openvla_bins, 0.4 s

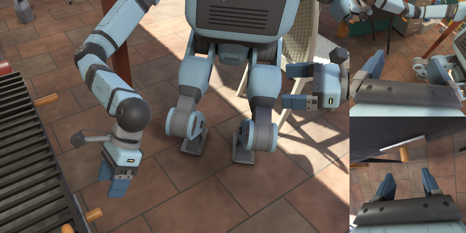R -146 154 676, -33 91 23, -51 -38 77, 58. L 271 -73 691, -90 -4 43, 31 -75 58, 94. Camera 1373, 0 -72 -69

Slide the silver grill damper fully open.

112 163 134 128 128 128 157 128 128 128 128 128 128 255
